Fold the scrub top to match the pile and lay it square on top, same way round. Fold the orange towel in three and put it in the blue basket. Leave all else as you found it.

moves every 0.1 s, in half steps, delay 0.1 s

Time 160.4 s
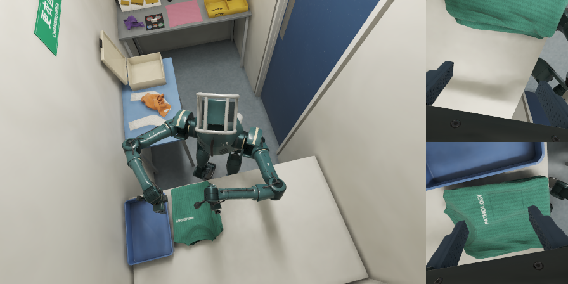C567 R422805282502600491479509597080e384763351 L494793285508600502479500598109e563754292

B480508450
B476510438
B473511432
B473512432
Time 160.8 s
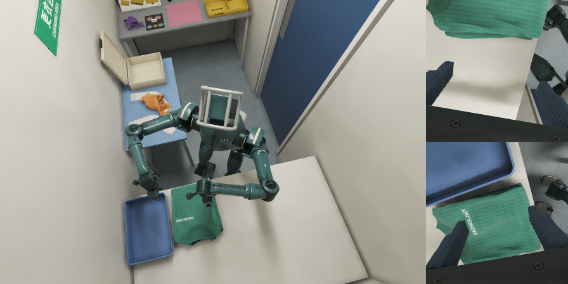C567 R412805302500600491494509599080e385763372 L485793295509600501493500600109e555754291

B476510439
B481508450
B487506465
B493503482
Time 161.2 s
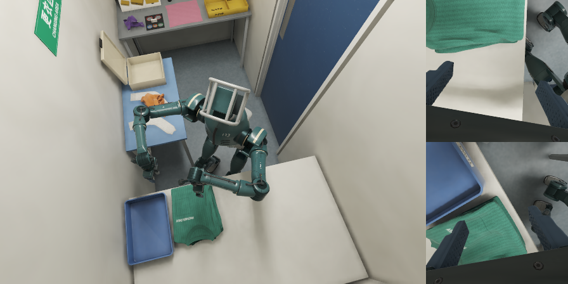C567 R406805326499600491510509599080e390763401 L476793306508600499510500599109e544754291

B498499491
B498495487
B496491473
B493487459
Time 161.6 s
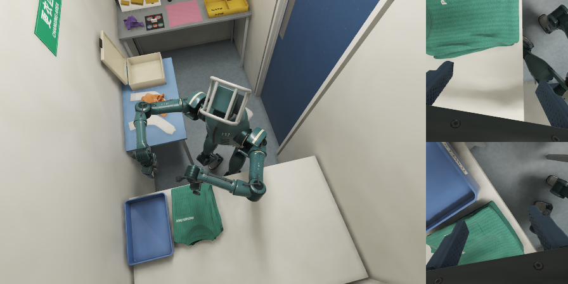C567 R403805332498600491515509599080e392763409 L472793309508600499514500599109e540754292

B491483448
B489481439
B487479431
B486477425
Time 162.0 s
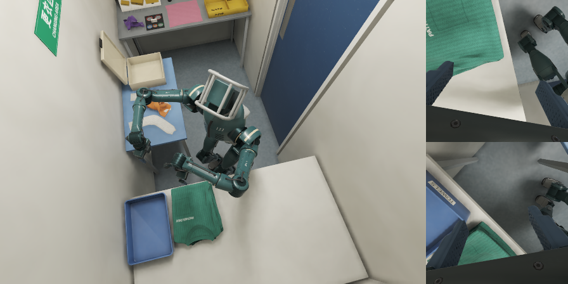C567 R389805358497600492530509595080e390763433 L454793325508600498530500596109e521754296

B486475421
B486475420
B486476421
B486477423
